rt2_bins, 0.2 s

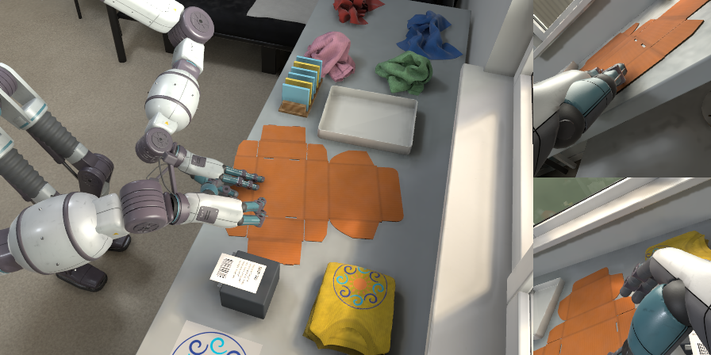R 780 -197 959, -1 83 -56, 98 -12 -18, 90, tips 22 3 153, 30 113 155, 6 113 154. L 638 1 683, 25 15 -96, -94 -22 -28, 36, tips 72 -128 92, 37 -178 118, 6 -191 125. Base. Camera 1067 -850 1830, -21 63 -75, 95 32 0

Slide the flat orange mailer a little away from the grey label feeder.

0 140 134 121 134 152 115 62 128 128 128 128 128 128 128 128 128 117 136 125 127 128 122 183 128 128 128 128 128 128 128 129 128 128 128 128
